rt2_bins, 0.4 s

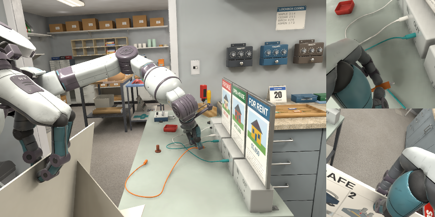R 490 -472 330, -13 1 -99, 98 -17 -13, 0, tips 21 44 152, 29 60 153, 4 62 153. L 839 145 61, 29 -15 -94, 17 -96 20, 0, tips 25 -44 133, 28 -69 135, 9 -56 78. Base. Camera 707 -830 517, -2 97 -25, 100 1 -5

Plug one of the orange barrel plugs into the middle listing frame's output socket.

0 128 128 128 128 128 128 255 128 128 128 128 128 128 128 128 128 147 128 113 121 124 98 255 128 128 128 128 128 128 128 128 128 128 128 128
